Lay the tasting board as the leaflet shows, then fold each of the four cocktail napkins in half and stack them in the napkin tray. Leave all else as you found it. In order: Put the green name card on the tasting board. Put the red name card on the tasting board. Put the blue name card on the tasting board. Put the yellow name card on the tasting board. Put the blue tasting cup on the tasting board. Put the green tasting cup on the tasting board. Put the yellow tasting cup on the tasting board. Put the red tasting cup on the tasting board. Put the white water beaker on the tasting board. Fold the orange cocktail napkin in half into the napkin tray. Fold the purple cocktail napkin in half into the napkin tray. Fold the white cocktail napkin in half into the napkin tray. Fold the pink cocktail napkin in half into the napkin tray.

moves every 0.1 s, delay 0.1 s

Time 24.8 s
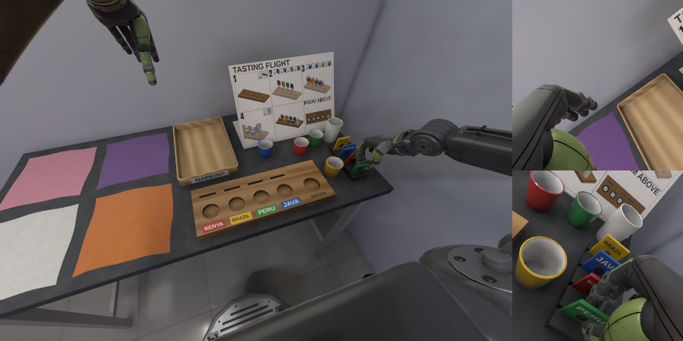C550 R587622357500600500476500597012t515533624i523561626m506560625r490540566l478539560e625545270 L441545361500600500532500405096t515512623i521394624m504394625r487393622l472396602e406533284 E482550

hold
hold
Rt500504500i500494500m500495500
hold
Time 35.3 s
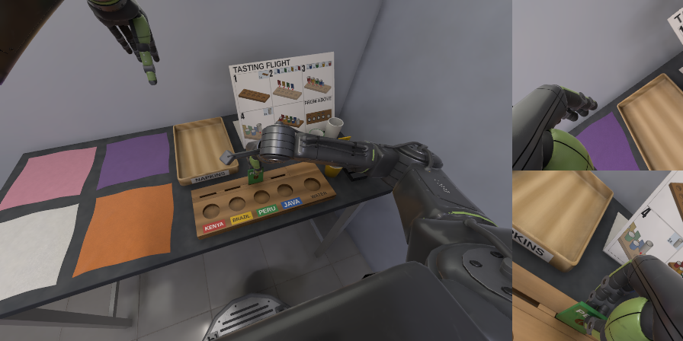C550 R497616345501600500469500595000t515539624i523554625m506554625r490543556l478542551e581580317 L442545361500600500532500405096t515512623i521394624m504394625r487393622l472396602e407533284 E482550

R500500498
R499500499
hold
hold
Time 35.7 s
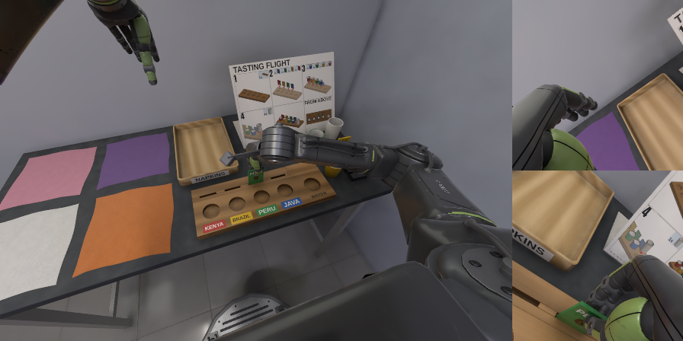C550 R497616345501600500469500595000t515539624i523554625m506554625r490543556l478542551e581581317 L442545361500600500532500405096t515512623i521394624m504394625r487393622l472396602e407533284 E482550

hold
R500498499
R500498499500499500500
R499497500500498500500
R499498501
R500500500501499500500
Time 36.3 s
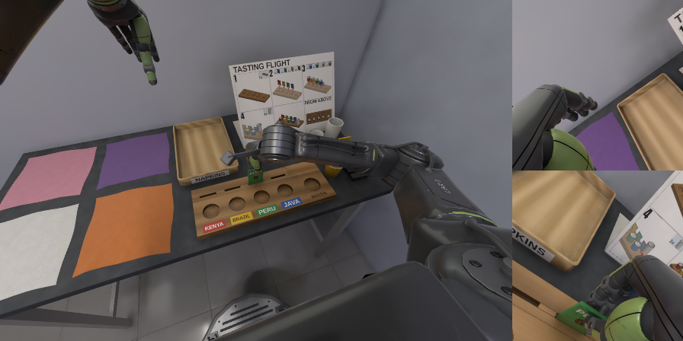C550 R497616346501600500467501595000t515539624i523554625m506554625r490543556l478542551e581580317 L442545361500600500532500405096t515512623i521394624m504394625r487393622l472396602e407533284 E482550

R500502499
R500502499
R500502499
R500502499
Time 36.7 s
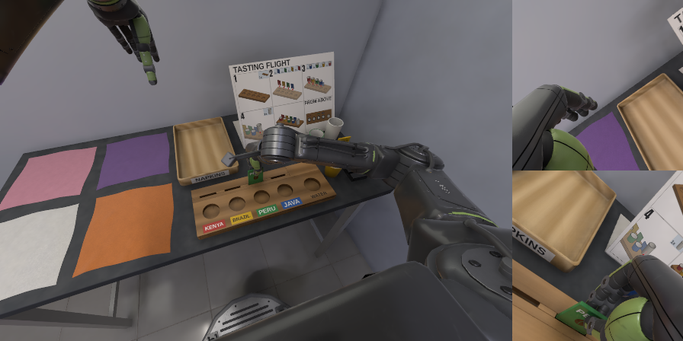C550 R497617346501600500467500594000t515539624i523554625m506554625r490543556l478542551e582581317 L442545361500600500532500405096t515512623i521394624m504394625r487393622l472396602e407533284 E482550

R500501499
R500500499t501515494
R499500499
R499500499
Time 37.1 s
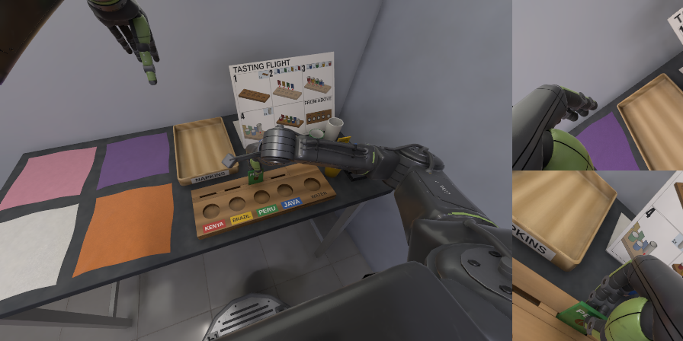C550 R497618346501600500467500594000t515539624i523554625m506554625r490543556l478542551e582581317 L442545361500600500532500405096t515512623i521394624m504394625r487393622l472396602e407533284 E482550

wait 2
R500499499
R500500499
R500501499
R500502499
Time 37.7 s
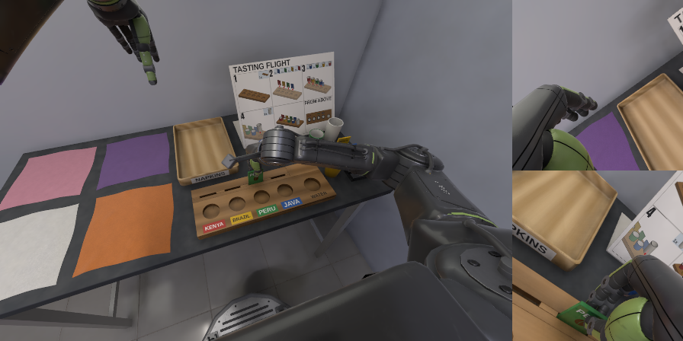C550 R497619346500600500467500594000t515539624i523554625m506554625r490543556l478542551e582582317 L442545361500600500532500405096t515512623i521394624m504394625r487393622l472396602e407533284 E482550

R500502499
R500501499
R500501498
R500501498
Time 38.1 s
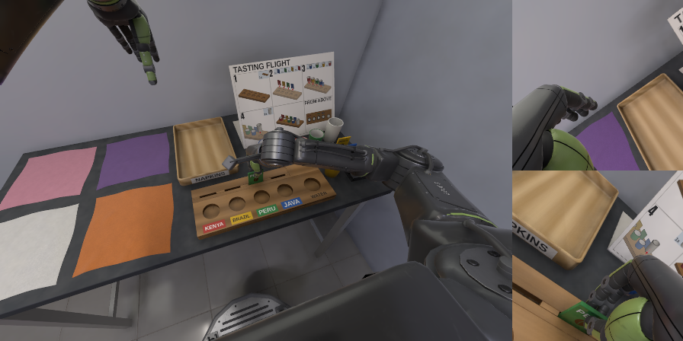C550 R497620346500600500467500594000t515539624i523554625m506554625r490543556l478542551e582582316 L442545361500600500532500405096t515512623i521394624m504394625r487393622l472396602e407533284 E482550

hold
R500501499
hold
hold
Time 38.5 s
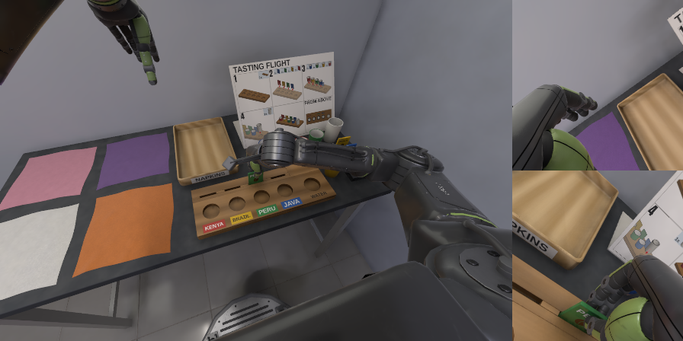C550 R497620346500600501467499594000t515539624i523554625m506554625r490543556l478542551e582582316 L442545361500600500532500405096t515512623i521394624m504394625r487393622l472396602e407533285 E482550

Rt501511496i499493498m500494497
R500500498t500504499i500498499m500498499
Rt500499500i500501500m500501500
Rt500497500i500503500m500503500
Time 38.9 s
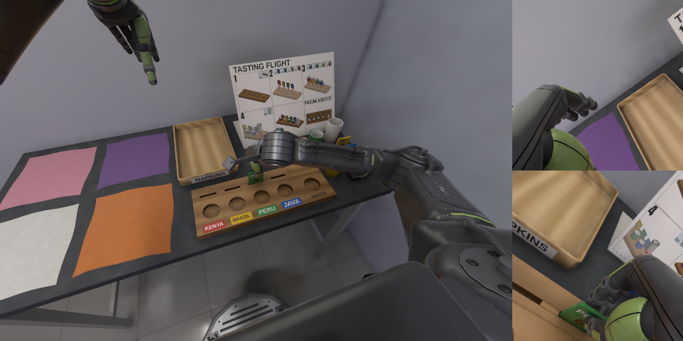C550 R497620346500600501467500594002t515538624i523555626m506555625r490543556l478542551e582582316 L442545361500600500532500405096t515512623i521394624m504394625r487393622l472396602e407533284 E482550

Rt500495500i500505500m500505500
Rt500492500i500508500m500508500r500498503l500499504
Rt500495500m500506500r500497504l500499503
Ri501503500r500498506l501498506
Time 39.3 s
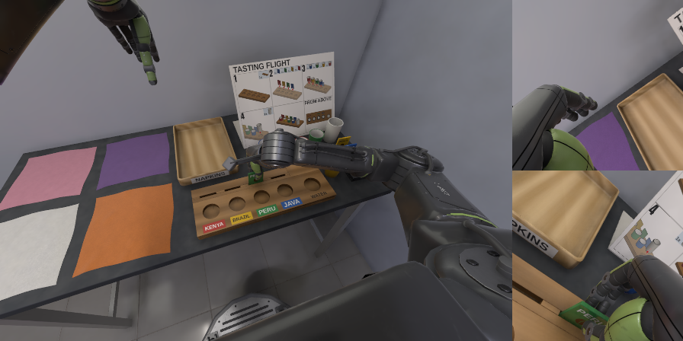C550 R497620346500600500467500594017t515531624i523562626m506563625r490541559l478541554e582582316 L442545361500600500532500405096t515512623i521394624m504394625r487393622l472396602e407533284 E482550

Rl501499503
Rl500500503
R500497499r500500502l500500502
R500489499r500500502
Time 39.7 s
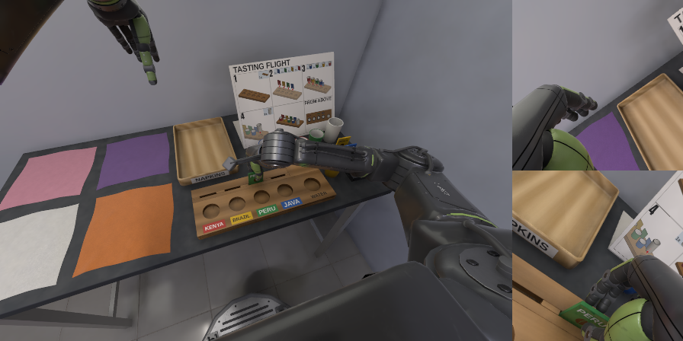C550 R497620345500600500467500594017t515531624i524563626m506563625r490540563l478540557e582582316 L442545361500600500532500405096t515512623i521394624m504394625r487393622l472396602e407533284 E482550

R500480499r500500502
R504473500r500500502l501500501e502485505
R511472501
R523480504500501500500
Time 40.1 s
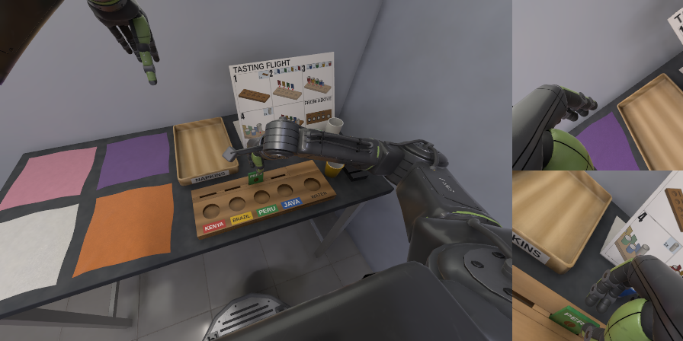C550 R500610346501600500467500594017t515531624i524563626m506563625r490540566l479539559e584577318 L442545361500600500532500405096t515512623i521394624m504394625r487393622l472396602e407533284 E482550

R533490507
R538496508500501500500
R540498508500501500500
R540498507500501500500
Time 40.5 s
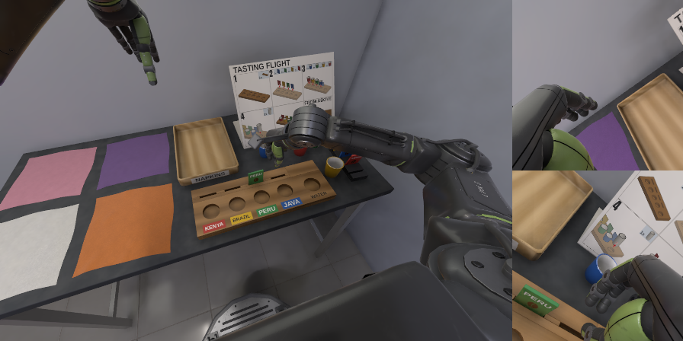C550 R516608350500600500469500595017t515531624i524563626m506563625r490540566l479540559e598572310 L442545361500600500532500405096t515512623i521394624m504394625r487393622l472396602e406533284 E482550

R540498508500502500500
R539498508
R539498508500501500500
R540498508500501500500
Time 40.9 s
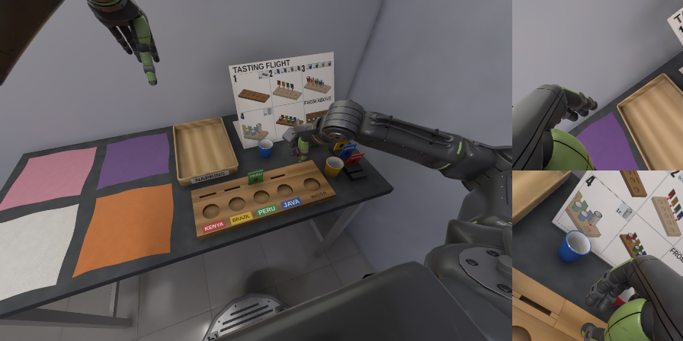C550 R534608354500600500471500596017t515531624i524563626m506563625r490540566l479540559e611566298 L442545361500600500532500405096t515512623i521394624m504394625r487393622l472396602e406533284 E482550

R540497508500502500500
R539498507
R540498508500501500500
R539498508500501500500
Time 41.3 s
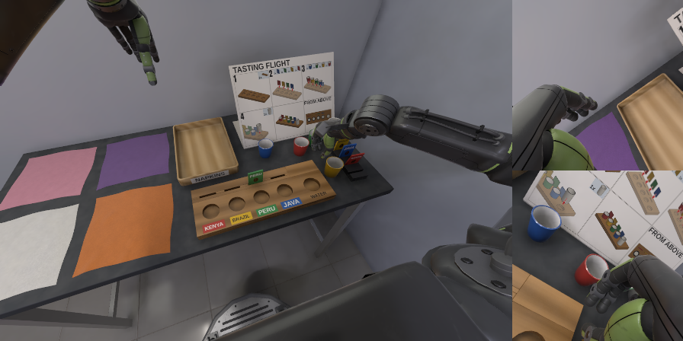C550 R552607358500600500473500596017t515531624i524563626m506563625r490540566l479540559e619558287 L442545361500600500532500405096t515512623i521394624m504394625r487393622l472396602e406533284 E482550

R539497508500502499500
R540497508
R539498508500501500500
R538502508
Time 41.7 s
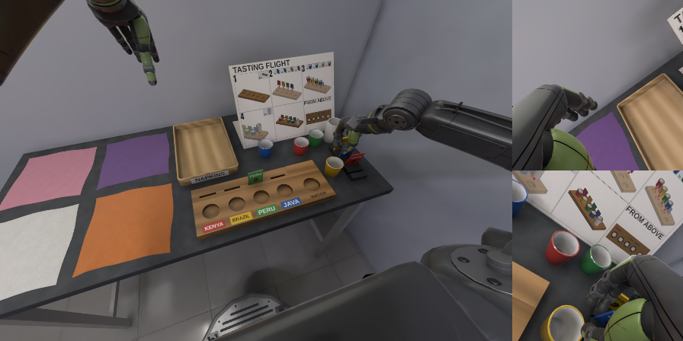C550 R569607363500600500475500597017t515531624i524563626m506563625r490540566l479540559e623551279 L442545361500600500532500405096t515512623i521394624m504394625r487393622l472396602e406533284 E482550

R535506507501501500500
R528511506
R520515506
R513515505
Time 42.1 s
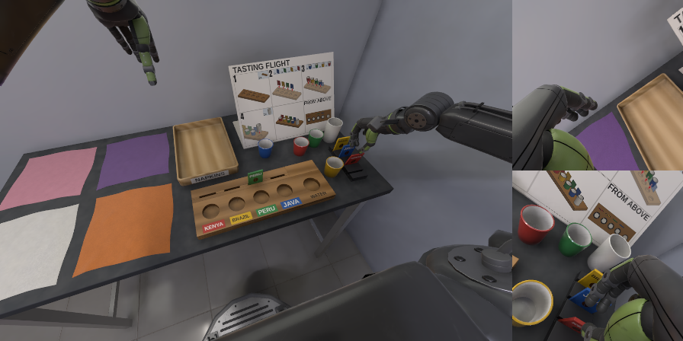C550 R582612366500600500476500597017t515531624i524563626m506563625r490540566l479540559e624549276 L441545361500600500532500405096t515512623i521394624m504394625r487393622l472396602e406533285 E482550

R508512503
R503505501
hold
R499498498
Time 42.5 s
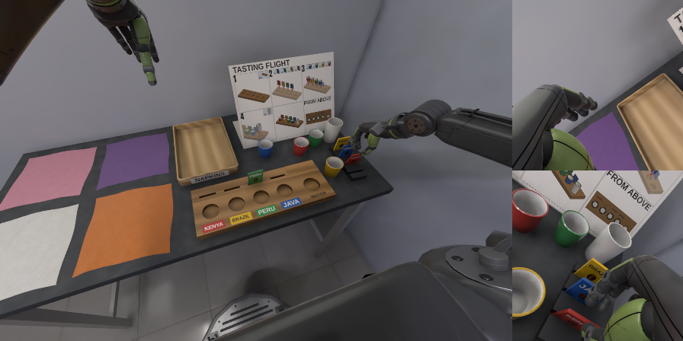C550 R585615367500600500476500597017t515531624i524563626m506563625r490540566l479540559e624550276 L441545361500600500532500405096t515512623i521394624m504394625r487393622l472396602e406533284 E482550

hold
hold
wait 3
R498498498
hold
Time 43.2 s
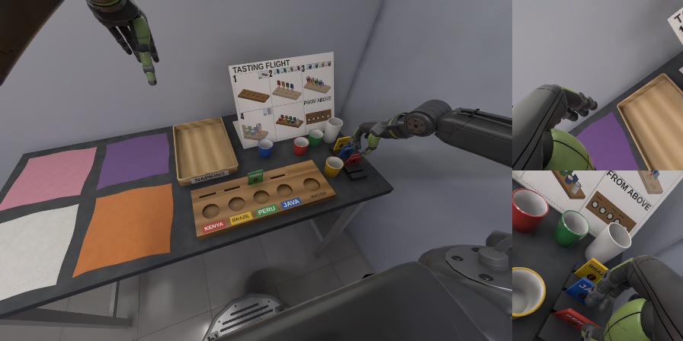C550 R584615367500600500476500597017t515531624i524563626m506563625r490540566l479540559e624550276 L441545361500600500532500405096t515512623i521394624m504394625r487393622l472396602e406533284 E482550

hold
hold
R500500499
R501502499
R501505499499501500500
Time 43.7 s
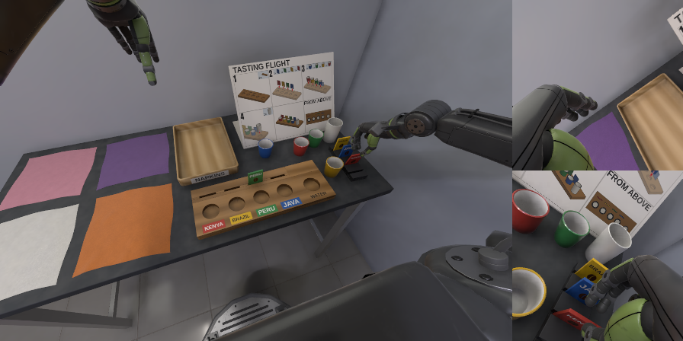C550 R585616367500600500476500597017t515531624i524563626m506563625r490540566l479540559e624550276 L441545361500600500532500405096t515512623i521394624m504394625r487393622l472396602e406533284 E482550

R501506498
R500506498
R500506499
R500506499
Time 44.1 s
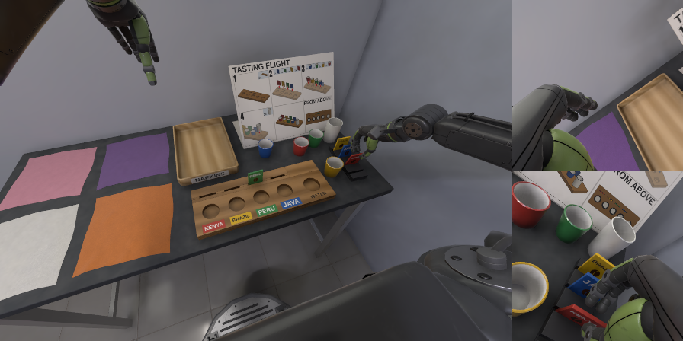C550 R585619367500600499476501597017t515531624i524563626m506563625r490540566l479540559e623550277 L441545361500600500532500405096t515512623i521394624m504394625r487393622l472396602e406533284 E482550

R500504499
R499503499
R499502499
hold
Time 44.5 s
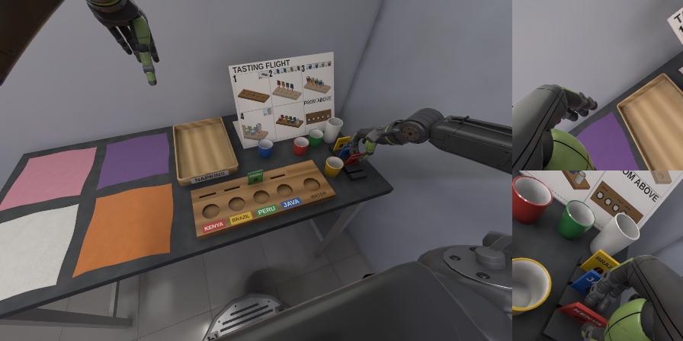C550 R585621367500600499476501597017t515531624i524563626m506563625r490540566l479540559e623551278 L441545361500600500532500405096t515512623i521394624m504394625r487393622l472396602e406533284 E482550

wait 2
Rt500503501i500494500m500495500
R499498500
R499498501t500504500i500494500m500495500
R499499501t500506500i500494500m500495500
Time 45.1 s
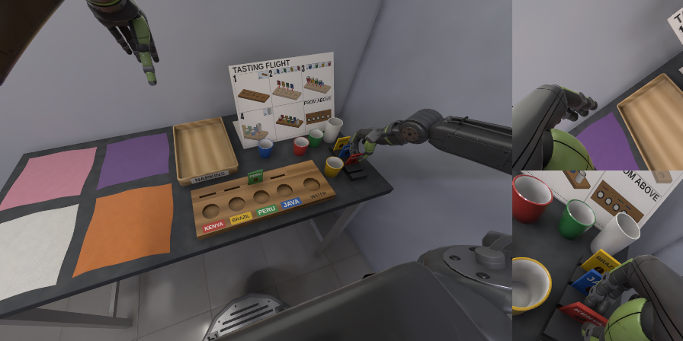C550 R585621368500600499477501597011t515533625i524558626m506559625r490540566l479540559e623551278 L441545361500600500532500405096t515512623i521394624m504394625r487393622l472396602e406533284 E482550

R499499501i500494500m500495500
R499498501t500505500i500494500m500495500
R499498501t500500499i499498499m500495500
R499499501t501508497i498495498m500498498
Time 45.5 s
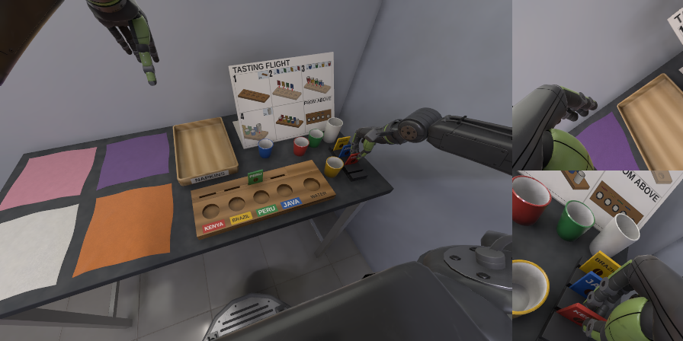C550 R585621369500600499477501597003t515536625i525553626m506554626r490540566l479540559e623552279 L441545361500600500532500405096t515512623i521394624m504394625r487393622l472396602e406533284 E482550

R499499500t502515495i498493497m500496497r500500497l500500498
Rt502521493i498491497m499495496
Rt502519493m499493496r500500497l501500497
Rt502517494i497490496r500500497
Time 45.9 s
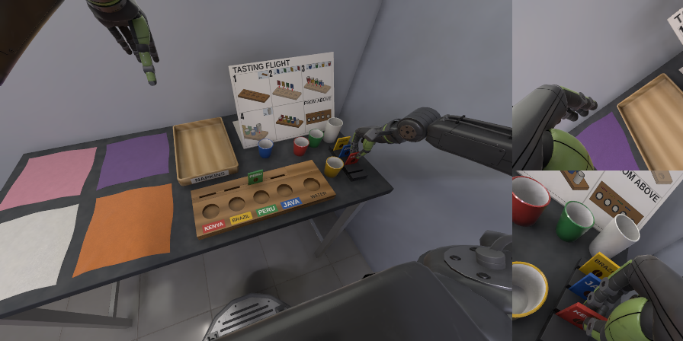C550 R585622369500600499477501597000t515539624i524553626m506554625r490540563l479540557e623552279 L441545361500600500532500405096t515512623i521394624m504394625r487393622l472396602e406533284 E482550

Rl501501498
Rr500500497l500500498
hold
R500495499r500501497l500500498
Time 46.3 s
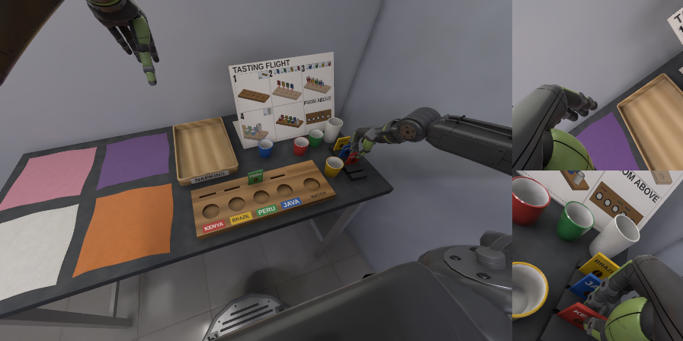C550 R585622369500600499477500597000t515538624i524553626m506554625r490540560l479540554e623552279 L441545361500600500532500405096t515512623i521394624m504394625r487393622l472396602e406533284 E482550

R499492499
R499488498r500501498l500501498
R499486498
R499486499r500501498l500501498
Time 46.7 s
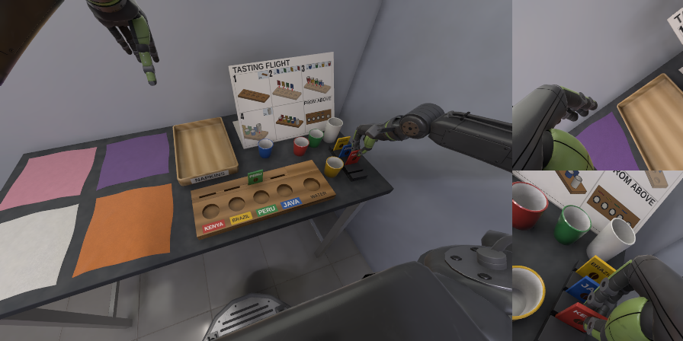C550 R585617369500600500477501597000t515538624i524553626m506554625r490541557l478541552e623551278 L441545361500600500532500405096t515512623i521394624m504394625r487393622l472396602e406533284 E482550

R499488499
R499491498
R499494499r499502499l500501500
R499496499
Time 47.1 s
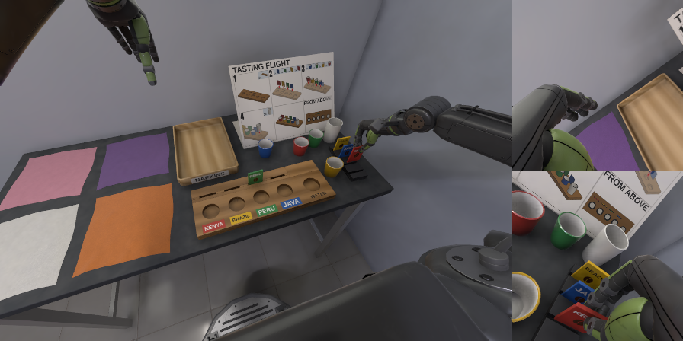C550 R585614369500600500476500597000t514538624i524553626m506554625r490542556l478541551e623551278 L441545361500600500532500405096t515512623i521394624m504394625r487393622l472396602e406533284 E482550

hold
hold
hold
R500489498
R499478498
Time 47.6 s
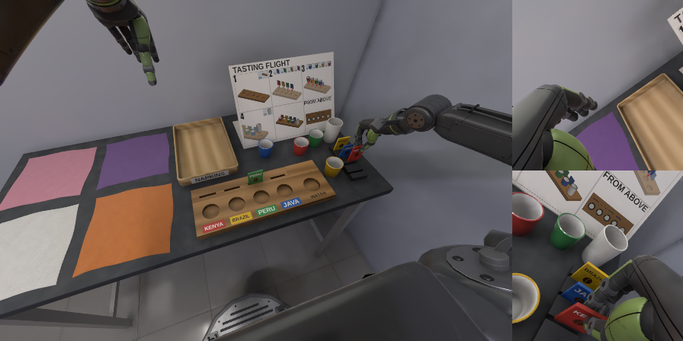C550 R585613369500600499476501597000t514538624i524553626m506554625r490543556l478542551e623550277 L441545361500600500532500405096t515512623i521394624m504394625r487393622l472396602e406533284 E482550

R496471498
R491469497
R481476494
R471486491
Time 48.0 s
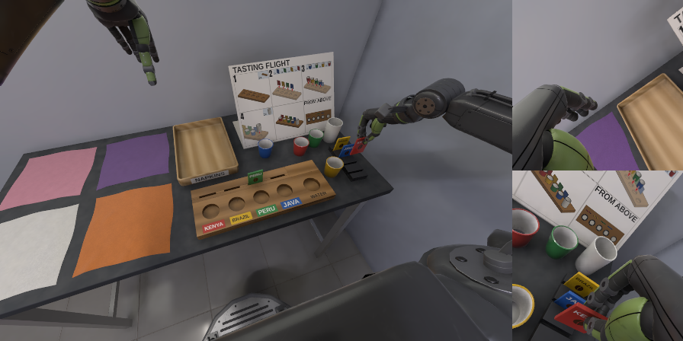C550 R582601368500600500477500597000t514538624i524553626m506554625r490543556l478542551e623550277 L441545361500600500532500405096t515512623i521394624m504394625r487393622l472396602e406533284 E482550

R465494489500499500500
R461497488
R460498488
R460498488500500501500
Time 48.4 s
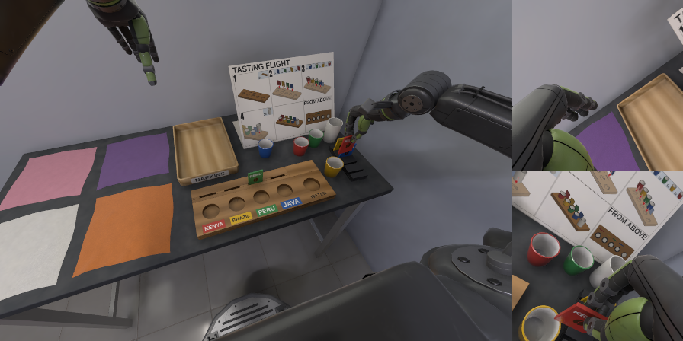C550 R566599364500600500476500597000t514538624i524553626m506554625r490543556l478542551e622553282 L441545361500600500532500405096t515512623i521394624m504394625r487393622l472396602e406533284 E482550

R459499488e491511520
R460499488
R460498488
R460499487
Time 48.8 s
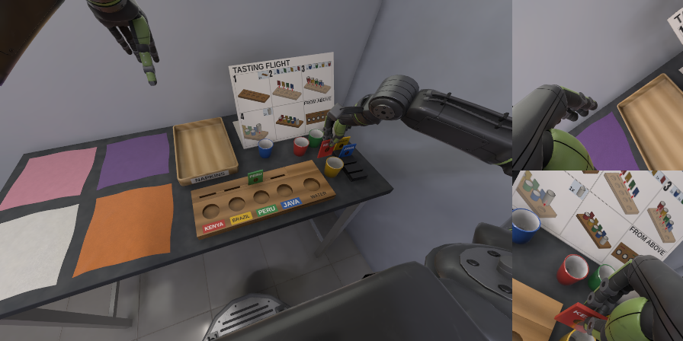C550 R549599359499600500476500597000t514538624i524553626m506554625r490543556l478542551e617559291 L442545361500600500532500405096t515512623i521394624m504394625r487393622l472396602e406533284 E482550

R459499487
R460499488500499501500
R460499488
R460498488
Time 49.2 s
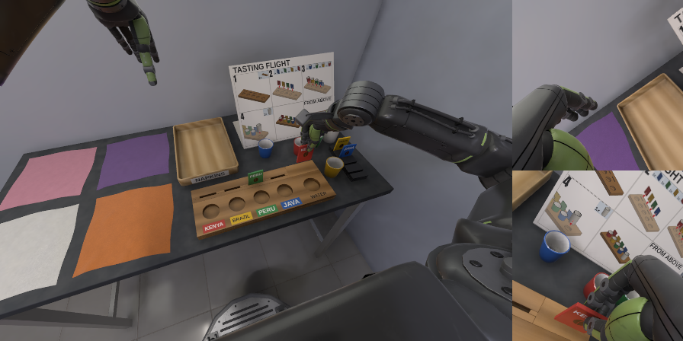C550 R531599354499600500475500597000t514538624i524553626m506554625r490543556l478542551e607566303 L442545361500600500532500405096t515512623i521394624m504394625r487393622l472396602e406533284 E482550

R459498487e469510528
R460499487
R460499487
R460499488499499500500
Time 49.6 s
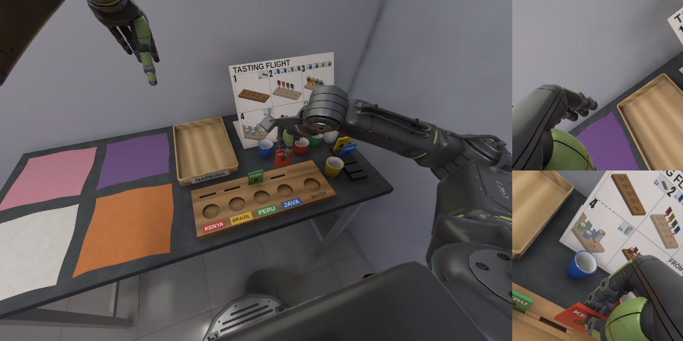C550 R514599349499600500475500597000t514538624i524553626m506554625r490543556l478542551e593570314 L442545361500600500532500405096t515512623i521394624m504394625r487393622l472396602e407533284 E482550

R460498488
R460498488
R460499487
R460499487500500501500e460502514
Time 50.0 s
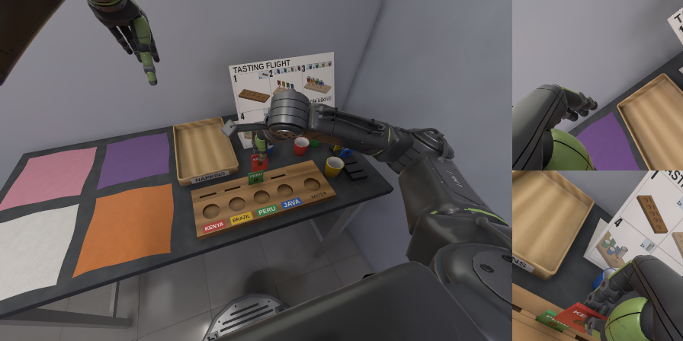C550 R496599344499600498474501596000t514538624i524553626m506554625r490543556l478542551e575574323 L442545361500600500532500405096t515512623i521394624m504394625r487393622l472396602e407533284 E482550

R461501488e461501511
R462504488
R462508488
R464512489
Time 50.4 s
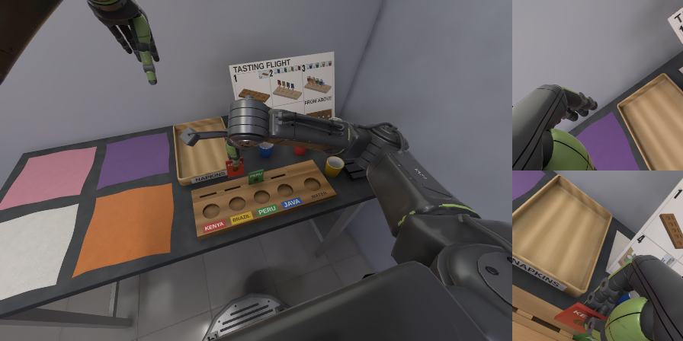C550 R479600339498600498474501596000t514538624i524553626m506554625r490543556l478542551e558575326 L442545360500600500532500405096t515512623i521394624m504394625r487393622l472396602e407533284 E482550

R464515489
R465516490
R472516492
R481515494
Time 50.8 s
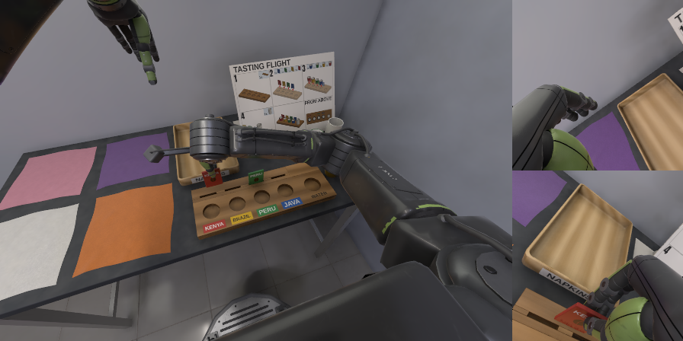C550 R464607335498600498474501596000t514538624i524553626m506554625r490543556l478542551e544579325 L442545360500600500532500405096t515512623i521394624m504394625r487393622l472396602e407533284 E482550

R491515496e494504498
R498513498e501503499
R501507499e502503499
hold
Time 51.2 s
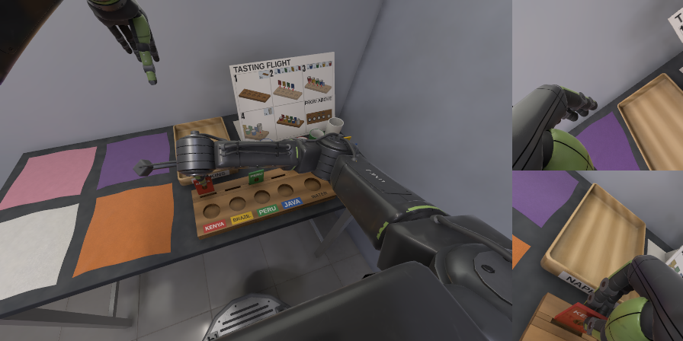C550 R460614333498600498474501596000t514538624i524553626m506554625r490543556l478542551e542581324 L442545360500600500532500405096t515512623i521394624m504394625r487393622l472396602e407533284 E482550

hold
hold
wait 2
R502499500
hold
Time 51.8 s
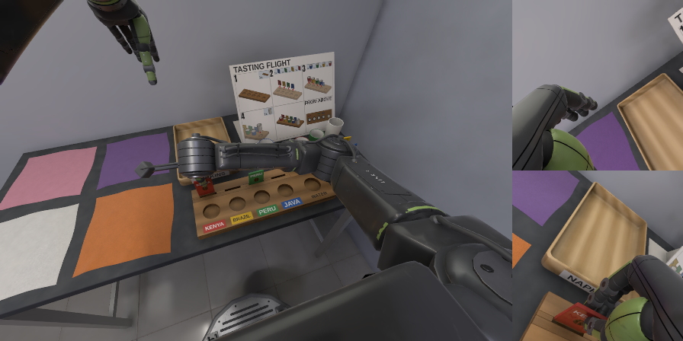C550 R460614334498600498474501596000t514538624i524553626m506554625r490543556l478542551e542581324 L442545360500600500532500405096t515512623i521394624m504394625r487393622l472396602e407533284 E482550

hold
hold
R501499498
R501500498
R501502499
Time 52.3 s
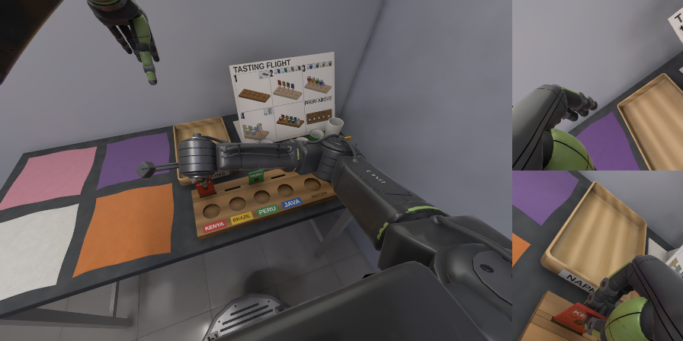C550 R460614333498600498474501596000t514538624i524553626m506554625r490543556l478542551e543581324 L442545360500600500532500405096t515512623i521394624m504394625r487393622l472396602e407533284 E482550

R501503499
R501503499
R501503499
R501503499
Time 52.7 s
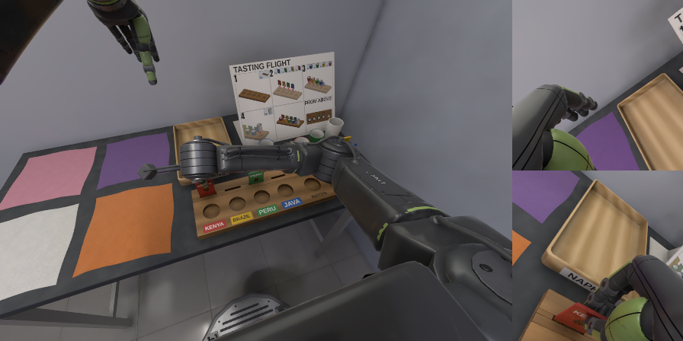C550 R461616333498600498474501596000t514538624i524553626m506554625r490543556l478542551e543582324 L442545360500600500532500405096t515512623i521394624m504394625r487393622l472396602e407533284 E482550

R501502499
R501502499
R500502499t501517494m500494497
hold
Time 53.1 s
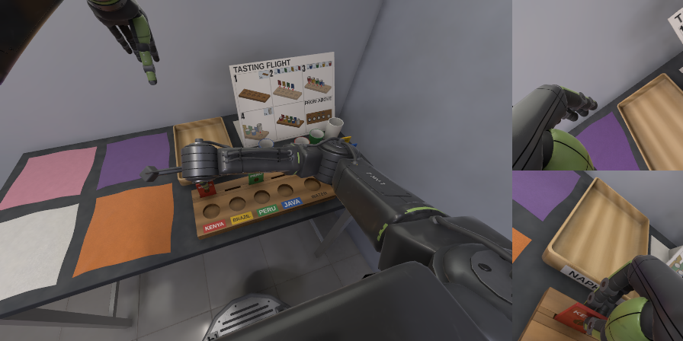C550 R461617333498600498474501596000t514538624i524553626m506554625r490543556l478542551e543582324 L442545360500600500532500405096t515512623i521394624m504394625r487393622l472396602e407533284 E482550

R500500499
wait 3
R501499499
R501500499
R500502499
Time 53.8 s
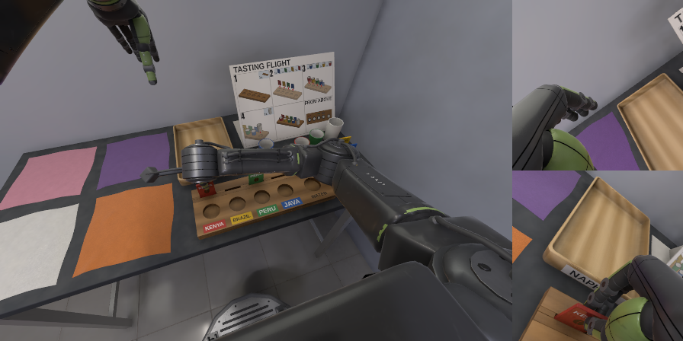C550 R461618333498600498474501596000t514539624i524553626m507555625r490543556l478542551e543583324 L442545360500600500532500405096t515512623i521394624m504394625r487393622l472396602e407533284 E482550

R500503499
R500502499
R501502499
hold
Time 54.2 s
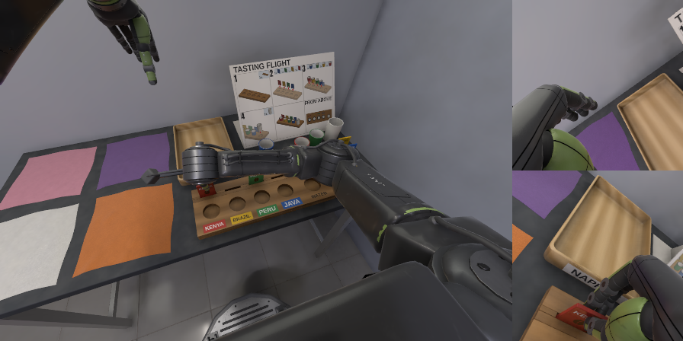C550 R460619333498600498474501596000t514539624i524553626m507555625r490543556l478542551e544584323 L442545360500600500532500405096t515512623i521394624m504394625r487393622l472396602e407533284 E482550

R501501499
Rt503516494m499492497
hold
hold
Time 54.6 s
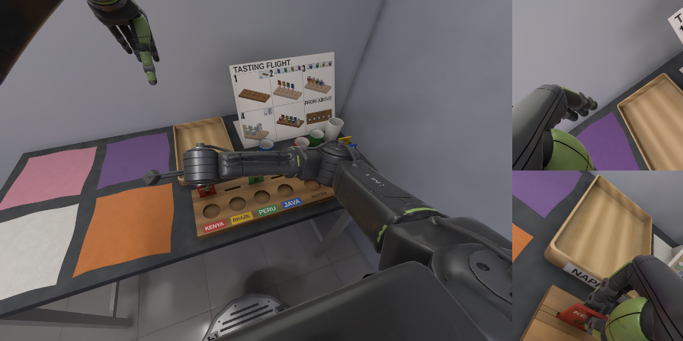C550 R461620334498600499474501596000t514539624i524552626m507554625r490543556l478542551e544584323 L442545361500600500532500405096t515512623i521394624m504394625r487393622l472396602e407533284 E482550

Rt501508497i499495498m499496498
R501499499t499500500i500501500m500500499
Rt500498500i500502500m500503500
Rt500496500i500504500m501505500
R500499499t500494500i500510500m500507500r500499502l500499501
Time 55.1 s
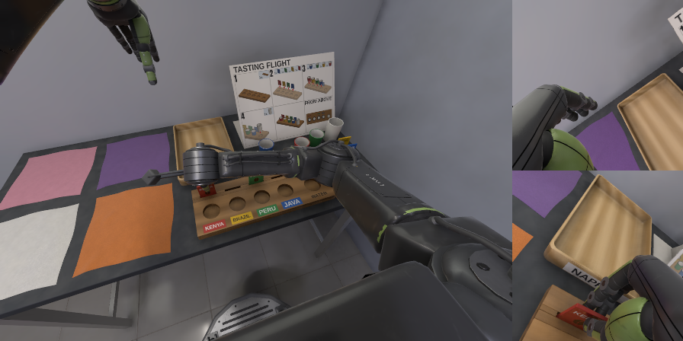C550 R461620333498600498474501596004t514536625i524554626m506556625r490543556l478542551e544584323 L442545361500600500532500405096t515512623i521394624m504394625r487393622l472396602e407533284 E482550

Rt501495500i500508500m500504500r501496504l501498504
Rt501498500i500504500r500499505l500499503
Rr500499503l501498505
Rt500501500r500501505l500500503
